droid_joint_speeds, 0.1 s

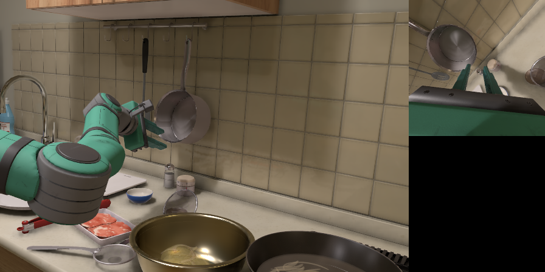R joints -11 72 -85 110 -156 52 -62, 359 719 211, 19 90 -39, 37 -43 -82, 39. Camera 803 -372 444, -27 95 -18, 96 28 5

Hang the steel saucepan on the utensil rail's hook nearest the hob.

[0.03, 0.00, 0.00, 0.04, 0.00, 0.02, 0.00, 0.70]
